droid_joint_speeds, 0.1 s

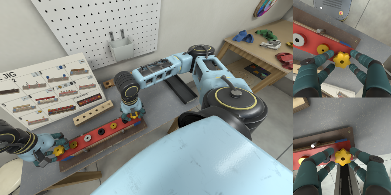R joints 72 53 -84 136 76 -92 -164, 320 -141 104, 0 0 -100, -40 -92 0, 34, tips 19 -25 131, 19 25 131, -19 25 131, -19 -25 131. L joints 114 52 -126 123 -87 68 169, 391 190 102, 0 0 -100, -21 98 0, 35, tips 19 25 131, 19 -26 131, -19 -25 131, -19 25 131. Torso joints 688. Base. Camera 108 -46 577, 43 -37 -82, -64 -76 0

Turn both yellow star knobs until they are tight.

[-0.01, -0.01, 0.01, -0.01, 0.00, -0.01, 0.09, 0.78, 0.000, 0.000, 0.000, 0.000, 0.000, 0.000, 0.000, 0.000, 0.000, 0.000, 0.000, 0.000, -0.01, -0.01, 0.01, 0.02, -0.01, 0.00, -0.06, 0.78, 0.000, 0.000, 0.000, 0.000, 0.000, 0.000, 0.000, 0.000, 0.000, 0.000, 0.000, 0.000, 0.000, 0.000, 0.000, 0.00]
